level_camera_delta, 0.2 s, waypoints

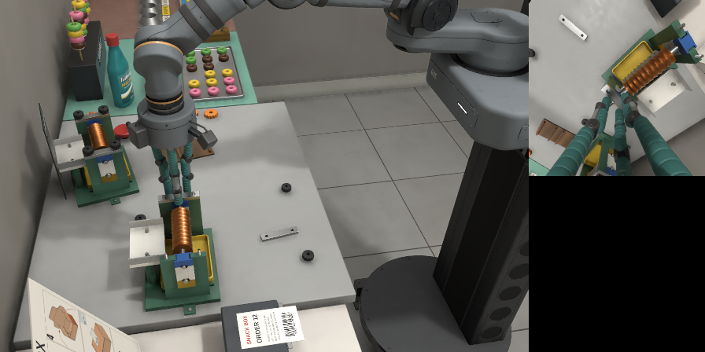R -171 688 785, 0 100 0, 17 0 -99, 25. Base. Camera 821, 0 64 77, 100 0 0

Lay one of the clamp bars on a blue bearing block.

R500501500500499500507 B500500500
